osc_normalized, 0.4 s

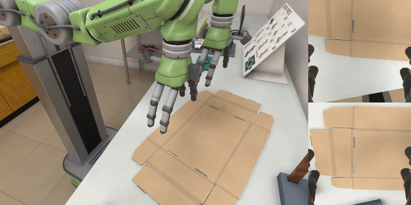R 598 -167 1017, 0 0 -100, 16 99 0, 126, tips 18 -74 147, 18 74 147, -18 74 147, -18 -74 147. L 636 70 1016, 0 0 -100, -16 -99 0, 126, tips 18 74 147, 18 -74 147, -18 -74 147, -18 74 147. Base. Camera 730 -500 1319, -39 68 -62, 88 47 -3

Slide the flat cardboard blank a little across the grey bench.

[-0.002, 0.002, 0.002, 0.000, 0.000, 0.000, -1.00, 0.000, 0.000, 0.000, 0.000, 0.000, 0.000, 0.000, 0.000, 0.000, 0.000, 0.000, 0.000, -0.001, 0.001, 0.001, 0.000, 0.000, 0.000, -1.00, 0.000, 0.000, 0.000, 0.000, 0.000, 0.000, 0.000, 0.000, 0.000, 0.000, 0.000, 0.000, 0.273, 0.175, -0.091]
